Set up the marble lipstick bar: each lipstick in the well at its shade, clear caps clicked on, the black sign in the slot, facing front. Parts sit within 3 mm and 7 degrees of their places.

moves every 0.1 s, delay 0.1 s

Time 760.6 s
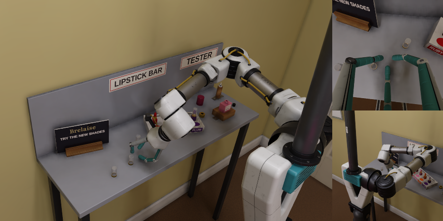C534 R496700478456581539588529538026t500481699i517510699m483510699e577616520

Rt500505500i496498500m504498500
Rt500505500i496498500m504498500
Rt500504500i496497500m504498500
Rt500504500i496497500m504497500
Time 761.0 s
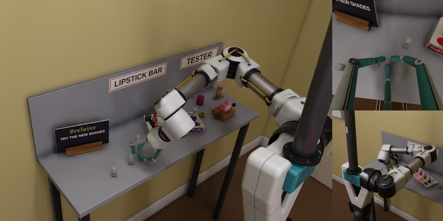C534 R496700478456581539588529538014t500488699i512507699m488507699e577616520

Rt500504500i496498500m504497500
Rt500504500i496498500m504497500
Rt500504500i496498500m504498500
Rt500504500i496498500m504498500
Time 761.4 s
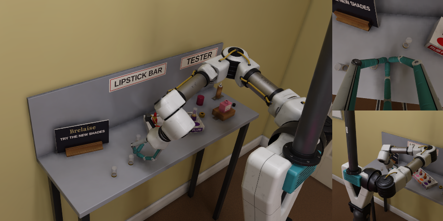C534 R496700478456581539588529538002t500493699i507504699m493503699e577616520

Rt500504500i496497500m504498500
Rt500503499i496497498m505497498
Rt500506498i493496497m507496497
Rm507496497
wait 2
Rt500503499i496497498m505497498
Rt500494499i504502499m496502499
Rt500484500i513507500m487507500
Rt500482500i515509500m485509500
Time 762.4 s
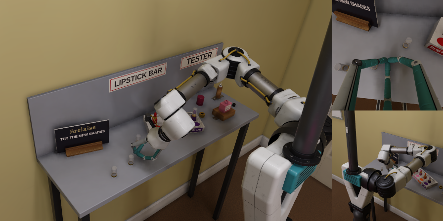C534 R496700478456581539588529538004t500491699i507504699m493504699e577616520

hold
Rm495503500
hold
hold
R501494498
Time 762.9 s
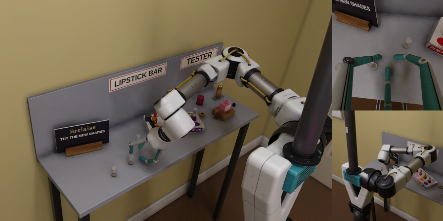C534 R496700478456581539588529538036t500475699i521512699m479512700e577616520

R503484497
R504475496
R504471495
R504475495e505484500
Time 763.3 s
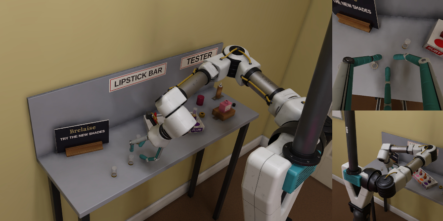C534 R497697478456581539588529538036t500475699i521512699m479512700e578614520

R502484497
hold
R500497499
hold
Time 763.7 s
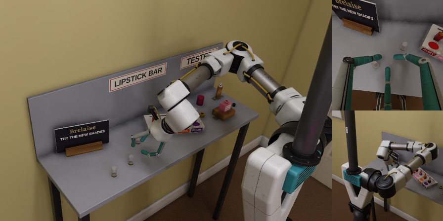C534 R498690477456581539588529538036t500475699i521512699m479512700e579610519

hold
R500488506500498500500
R499480517500495500500
R499486538500491500500
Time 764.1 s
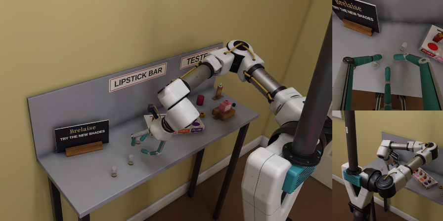C534 R498689478456581539587529539036t500475699i521512699m479512700e579609520

R498500553500488500500
R498510555500488500500
R499512545500491500500
R499508526
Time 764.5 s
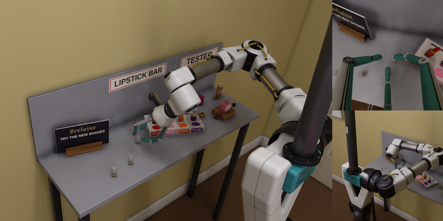C534 R497689494452581533582529549036t500475699i521512699m479512700e595611527

hold
R499501502501499501500
hold
hold
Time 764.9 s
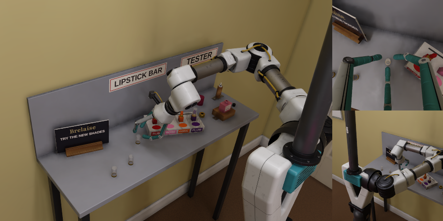C534 R497690498450581531580529552036t500475699i521512699m479512700e601613530

R500499499500500500500
hold
hold
R498510500
R496521501e496510500
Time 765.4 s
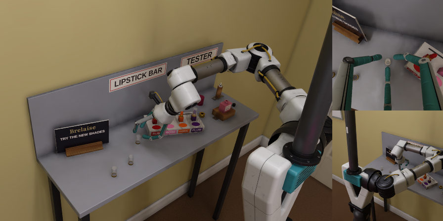C534 R497690499450581531580530552036t500475699i521512699m479512700e601613530

R496527501
R497525501
R499516499
hold
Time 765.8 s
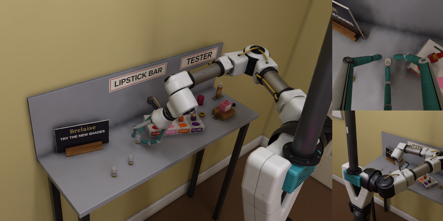C534 R496698499450581531580529552036t500475699i521512699m479512700e599617530

hold
Rt500503500i498499500m503498500
Rt500505500i496498500m505497500
R500499499i496498500
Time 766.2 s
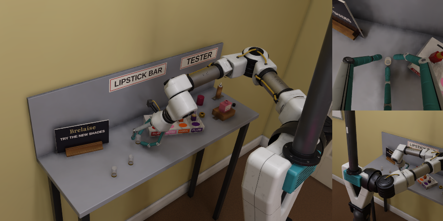C534 R496700499450581531580530552034t500476699i521512699m480512700e599618530

Rt500505500i497498500m505497500
Rt500505500i497497500m505497500
Rt500505500i497498500m505497500
Rt500505500i496498500m505497500
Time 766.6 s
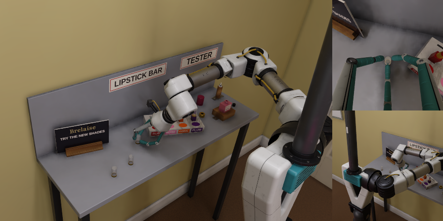C534 R496700499450581531580530552021t500483699i516509699m486508700e599618530

Rt500502499i498499499m503498498
Rt500505498i492495497m508495497
Rt500509497i487492495m512493495
Rt500509497i488492496
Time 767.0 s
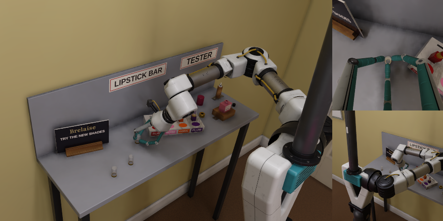C534 R496700499450581531580530552017t500485699i515509699m489506699e599618530

Rm510495496
hold
Ri489492496m510496496
hold
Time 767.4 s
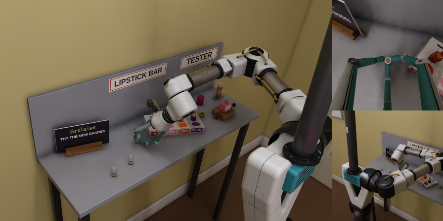C534 R496700499450581531580530552015t500486699i514509699m490505699e599618530

hold
R503483501
R508466506500502499500
R521452517499504498500i489491495
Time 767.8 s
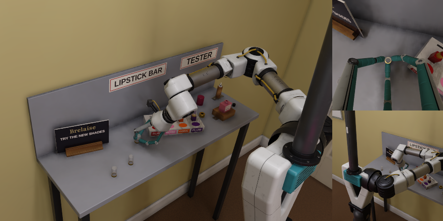C534 R496699499450581531580529552015t500486699i514509699m490506699e599618530

R534449527497507496500e546474507
R546455537496509495500
R552461543496510495500
R556470546496510495500i490491496
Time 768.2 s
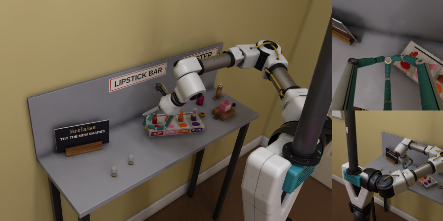C534 R506684508455583533584528546015t500486699i514508699m490506699e612610532

R558476548496510495500
R559483548496510494500e565504499
R556489546497510494500e561506497
R546498537498508495500t500505498i493494497m505498498e546507496
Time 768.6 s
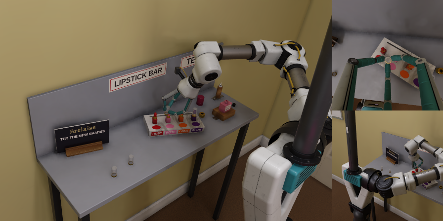C534 R526676523463587533590525534015t500486699i515508699m491506699e634609533

R533504527498506496500e532509497
R519505514499504497500i492494497e520507498
Re510504499
hold
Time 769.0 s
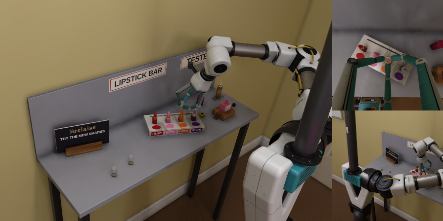C534 R539677534470590533594522527016t500486699i515508699m490506699e647611531

hold
hold
R499502499500500501500t500507498i489492496m507496497
R499506499t501513496i482488493m515492494
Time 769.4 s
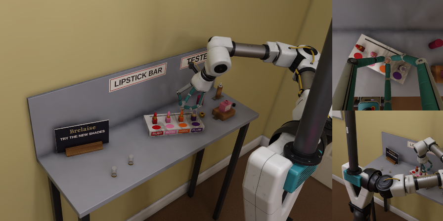C534 R540677534471590533594521526016t500486699i515508699m490506699e647611531

R500509498t501518494i477485490m520489491
R500511498m520489491
R500513498i477484489
R500515499t501517494m519490492
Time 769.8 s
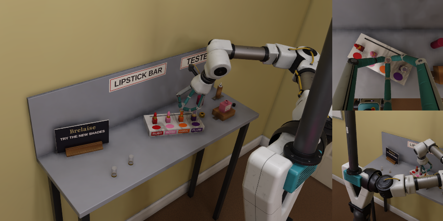C534 R540680534470589533594522526013t500487698i514508699m492505698e647612531

R500516499t501517494
R500515498
R500513498
R500511498
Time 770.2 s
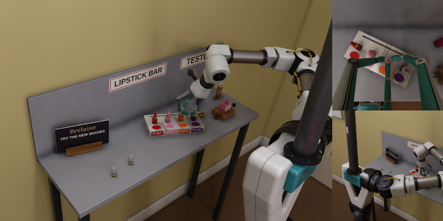C534 R540685534470589533594522526013t500487698i514508699m492505698e647614532

R500509498
R500510499t501520492i472482487m522489490
R500513499t501523490i468481484m525487488
R500514500t501525490i465480483m525486488
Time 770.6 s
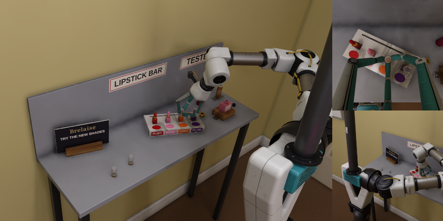C534 R540687534469589533594523526012t500487698i516506699m494505697e647615532

R500513500499500500500i465483484m527483486
hold
hold
R499510501
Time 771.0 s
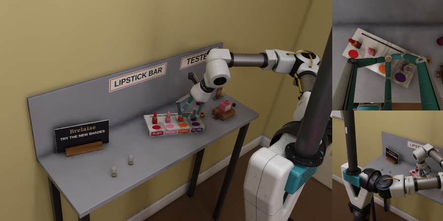C534 R540688533469589533594523526011t500488697i518505699m496504695e648616532

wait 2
R499506502t500512496i481492494m512492495
R498503502t500499500i499500500m500500501
R498501502i501500500m499500500
R498498501t500499500i501501500m499501500
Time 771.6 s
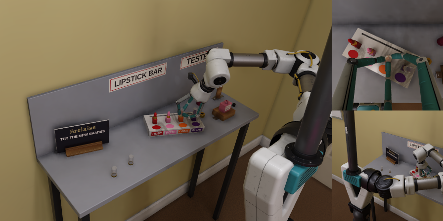C534 R540689534469589533594523526014t500486698i520506699m496504695e648616532

R499495500t500499500i501501500m498501501
R499493499t500498500i501501500m497502501e503494499
R500491499t500493501i503504500m488506503e502493498
R500489499t500493501i502505500m486507503e502495498
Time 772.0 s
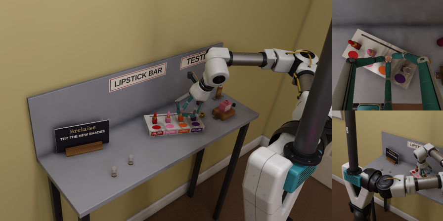C534 R539688534469590532594523526019t500484698i522508699m493506695e647616532

R500487498t500494501i500504500m489505503
R499485496i498501500
R493482487501497501500
R484480474502494502500
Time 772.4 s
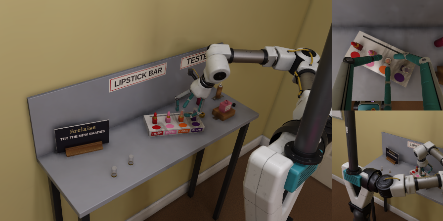C534 R539684534469589532594523526035t500477699i522512699m480512699e647614532

R473485457503490503500t500499500m499500500
R464493443503488504500e461490503
R458503434503488504500e449491502
R456509431503488504500e442492501
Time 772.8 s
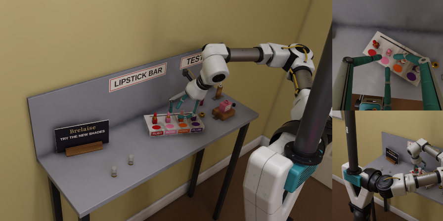C534 R530680520463587532590525536035t500476699i522512699m479512699e640611532

R456511430503488504500e438496499
R457514430503488504500e433500494
R457516431502488504500e432504490
R457517432502488504500e431505485
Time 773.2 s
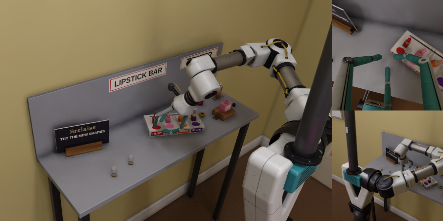C534 R514684498455584529583527549036t500476699i522512699m479512699e617608532

R457515432502489504500e431506481
R459515434502490504500e434507478
R465512445502492503500e444506477
R474507458
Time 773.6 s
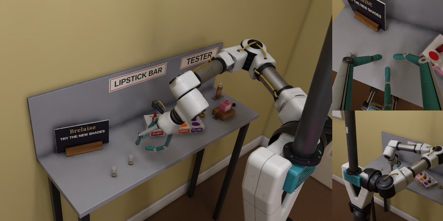C534 R499689477449582526575529559036t500476699i522512699m479512699e593609526

R485503474501497502500
hold
hold
hold
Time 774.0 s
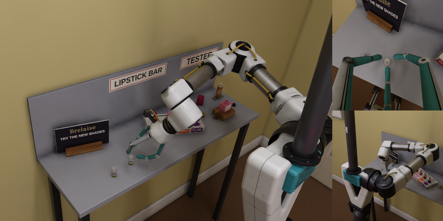C534 R494690468446581525573529562036t500476699i522512699m479512699e582610521

hold
R497510499
R494521500500499499500
R494528500
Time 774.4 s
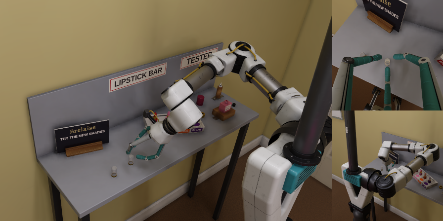C534 R493692468446581524572530562036t500476699i522512699m479512699e582611521

R497526500
R499517499
hold
hold
